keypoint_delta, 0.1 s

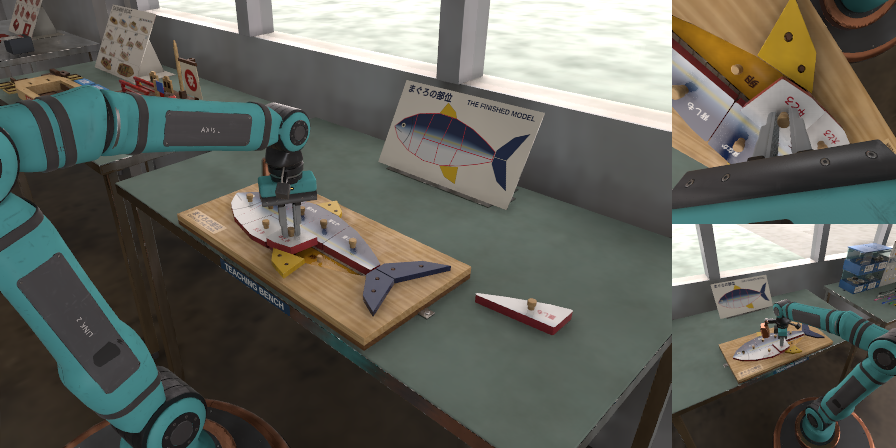R -111 597 1029, 0 100 0, -97 0 -23, 15. Base. Camera 663, -1 49 87, 100 3 0

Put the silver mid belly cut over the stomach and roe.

R500506502486499496515499503 B500500500
